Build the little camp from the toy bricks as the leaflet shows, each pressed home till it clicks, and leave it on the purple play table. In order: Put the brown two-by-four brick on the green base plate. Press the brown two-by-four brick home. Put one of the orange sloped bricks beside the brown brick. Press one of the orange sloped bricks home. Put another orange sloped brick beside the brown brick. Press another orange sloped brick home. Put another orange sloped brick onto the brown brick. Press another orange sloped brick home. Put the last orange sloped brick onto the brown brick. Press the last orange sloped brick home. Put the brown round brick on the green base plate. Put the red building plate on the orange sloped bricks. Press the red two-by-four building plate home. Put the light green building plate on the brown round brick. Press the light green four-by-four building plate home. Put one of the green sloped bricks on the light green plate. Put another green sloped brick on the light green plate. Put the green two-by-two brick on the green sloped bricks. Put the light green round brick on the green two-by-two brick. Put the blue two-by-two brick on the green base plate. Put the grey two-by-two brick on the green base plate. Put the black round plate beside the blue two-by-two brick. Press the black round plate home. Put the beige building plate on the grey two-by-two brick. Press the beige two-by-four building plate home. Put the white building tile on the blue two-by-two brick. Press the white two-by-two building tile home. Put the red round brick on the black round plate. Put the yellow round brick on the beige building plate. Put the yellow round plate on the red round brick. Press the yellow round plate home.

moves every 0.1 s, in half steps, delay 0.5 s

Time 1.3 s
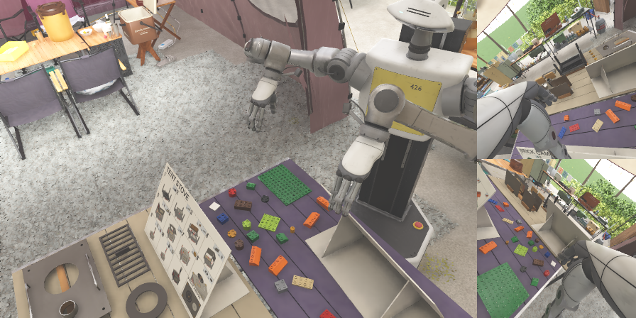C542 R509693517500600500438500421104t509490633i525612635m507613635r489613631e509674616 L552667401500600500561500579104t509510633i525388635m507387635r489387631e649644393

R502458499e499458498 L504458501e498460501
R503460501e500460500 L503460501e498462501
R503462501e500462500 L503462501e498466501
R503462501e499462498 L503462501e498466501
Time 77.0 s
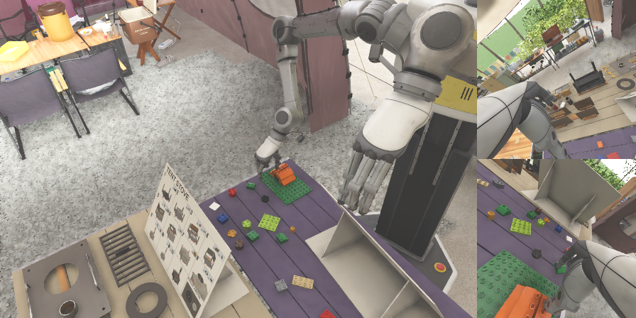C542 R511749505504600503416505446043t512510635i516593635m507547580r489543571e537640583 L544610356500600500568500573104t509510633i525388635m507387635r489387631e640586339

R518480515499500503500t500501500
R528488526497500503500
R533492535497500503500e525486523
R533494535497502503500e525486523
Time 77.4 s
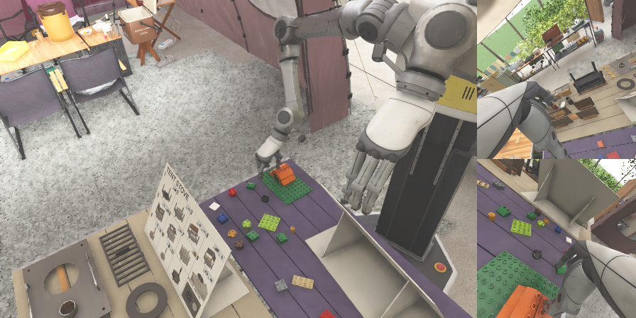C542 R511749504503600502416504446046t512508634i516593635m507547580r489543571e538640583 L544610355500600500568500573104t509510633i525388635m507387635r489387631e641586339

R533494535497502503500e527488522
R535496532497500503500e529490524
R532494531497500503500e526490519
R526494527t500498500i500503500e523490517
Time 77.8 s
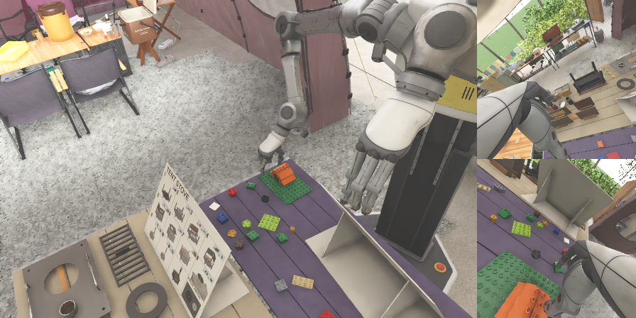C542 R514745507502600501416502446046t512508634i516593635m507547580r489543571e540637587 L545610355500600500568500573104t509510633i525388635m507387635r489387631e641586339

R516496516499500503500t500497500i500504500e511496507
Re505502502
hold
hold
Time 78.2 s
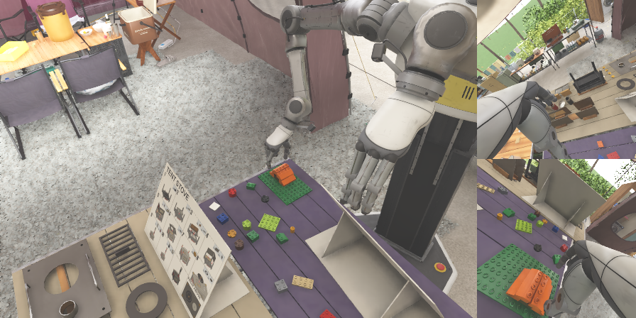C542 R520744513500600499416499446045t512508634i516593635m507547580r489543571e546634592 L544610356500600500568500573104t509510633i525388635m507387635r489387631e641586339

hold
hold
R500508489501498497500t500501500i500499500
R497518480503496497500
